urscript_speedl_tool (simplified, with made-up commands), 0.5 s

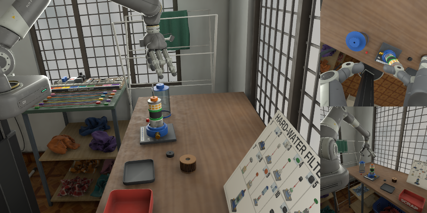R -45 336 1237, 0 100 -1, 40 -1 -92, 48, tips 0 -36 157, 30 125 157, 0 35 160, -30 124 157. Base. Camera 1437, -3 38 92, 100 8 0

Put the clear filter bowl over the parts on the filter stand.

speedl(in_tool([0.067, -0.105, 0.083, 0.00, 0.00, -1.77]), a=5)
rq_move(173)
set_thumb([0.000, 0.000, 0.000])
set_index([0.000, 0.000, 0.000])
set_middle([0.000, 0.000, 0.000])
set_ring([0.000, 0.000, 0.000])
set_base([0.000, 0.000, 0.000])
